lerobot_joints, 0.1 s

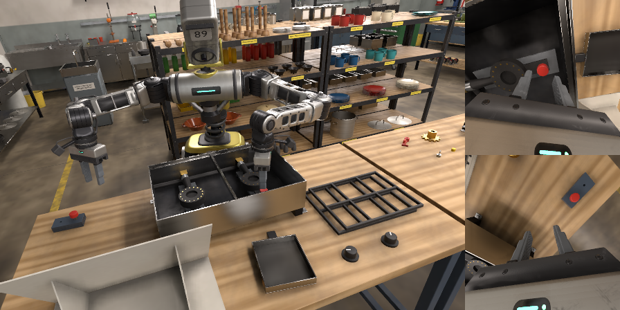R joints 78 65 -67 98 -99 99 53, 465 -363 187, 11 -5 -99, -39 -92 0, 43. L joints 81 42 -77 95 -96 98 132, 473 191 148, 0 0 -100, 98 -18 0, 42. Torso joints 477. Base. Camera 1240 114 689, -87 -2 -50, 1 100 -6
{"right_j1.pos": 78.3, "right_j2.pos": 64.7, "right_j3.pos": -66.8, "right_j4.pos": 98.0, "right_j5.pos": -99.2, "right_j6.pos": 99.1, "right_j7.pos": 53.5, "right_grip.pos": 39, "left_j1.pos": 81.2, "left_j2.pos": 41.5, "left_j3.pos": -76.8, "left_j4.pos": 94.9, "left_j5.pos": -95.7, "left_j6.pos": 97.9, "left_j7.pos": 132.1, "left_grip.pos": 39, "t1.pos": 477.4, "forward.pos": 0.0, "left.pos": 0.0, "turn_left.pos": 0.0}

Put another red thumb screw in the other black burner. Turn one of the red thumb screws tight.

{"right_j1.pos": 75.7, "right_j2.pos": 68.3, "right_j3.pos": -70.7, "right_j4.pos": 91.4, "right_j5.pos": -98.7, "right_j6.pos": 93.2, "right_j7.pos": 51.9, "right_grip.pos": 39, "left_j1.pos": 81.2, "left_j2.pos": 41.5, "left_j3.pos": -76.8, "left_j4.pos": 94.9, "left_j5.pos": -95.7, "left_j6.pos": 97.9, "left_j7.pos": 132.1, "left_grip.pos": 39, "t1.pos": 477.4, "forward.pos": 0.1, "left.pos": 0.0, "turn_left.pos": 0.0}
